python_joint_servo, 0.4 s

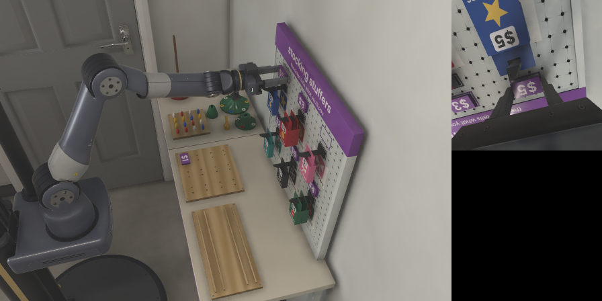R joints -16 40 70 44 -26 -41, 781 136 428, 100 -3 -1, 3 100 0, 55. Torso joints 527. Base. Camera 336 -869 1177, 18 68 -71, 97 -26 0
arm.servo_j([-0.277, 0.692, 1.215, 0.768, -0.446, -0.712])
arm.gripper.move(0.055)
torso.move(0.527)
base.move(0.000, 0.000, 0.000)

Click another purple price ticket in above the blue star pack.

arm.servo_j([-0.273, 0.706, 1.190, 0.775, -0.435, -0.721])
arm.gripper.move(0.045)
